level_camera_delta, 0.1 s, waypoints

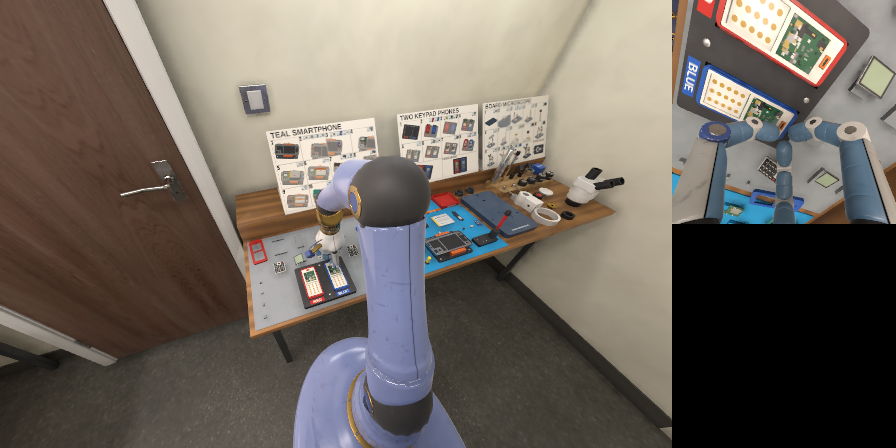R -17 614 468, 0 100 0, -34 0 94, 12, tips 0 -14 133, 12 7 132, -12 7 132. Base. Camera 648, 0 69 72, 100 0 0

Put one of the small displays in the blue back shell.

R502495510500501500507t500494500i505503501m495503501 B500500500
